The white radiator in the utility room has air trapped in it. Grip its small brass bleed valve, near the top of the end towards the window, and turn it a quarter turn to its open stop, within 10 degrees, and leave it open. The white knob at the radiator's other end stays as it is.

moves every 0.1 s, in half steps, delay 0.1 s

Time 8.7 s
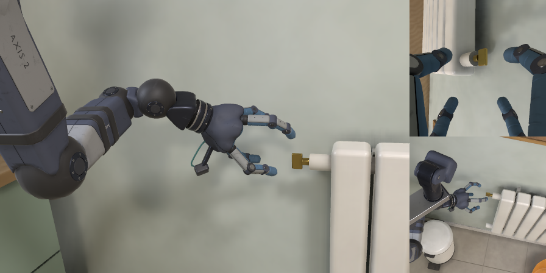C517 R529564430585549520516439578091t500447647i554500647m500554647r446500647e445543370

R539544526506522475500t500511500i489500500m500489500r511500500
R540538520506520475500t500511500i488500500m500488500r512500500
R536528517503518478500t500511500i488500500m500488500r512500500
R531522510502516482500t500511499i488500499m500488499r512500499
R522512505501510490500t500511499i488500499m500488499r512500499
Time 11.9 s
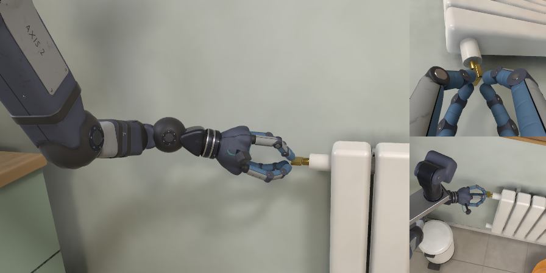C517 R536572435594534509467576556013t500485645i515504644m501514644r485496645e447538381

R455462478505480521500t500488501i513497502m499512501r488503501
R465462479507480521500t500486501i515497502m499515501r486503501
R477466475505482521500t500486501i515498502m499514502r486502501
R489474480504486515500t500487501i514499501m500514501r487501501
R495486493t500488501i513499501m500513501r487500501
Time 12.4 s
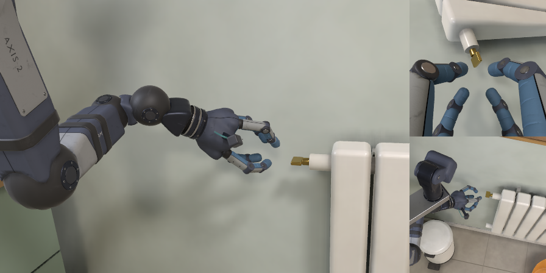C517 R525564429582551528443564551046t500469646i531501646m500530646r470499646e443544364

R498496498502498502500i508499500r491500500
Rt500496500i504500500
R502500500
hold
hold
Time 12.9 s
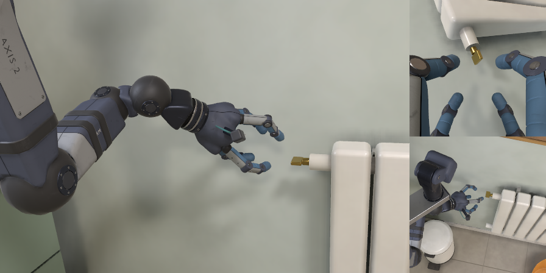C517 R524562428579553531439561550070t500457647i543500647m500543647r457500646e443545363

hold
hold
hold
hold
hold
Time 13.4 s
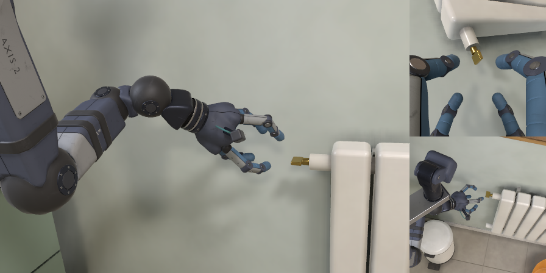C517 R524562428579553531439562550070t500457647i543500647m500543647r457500646e443545363

hold
hold
hold
hold
hold
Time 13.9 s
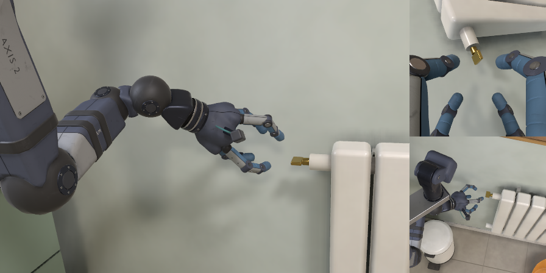C517 R524562428579553531439562550070t500457647i543500647m500543647r457500646e443545363

done
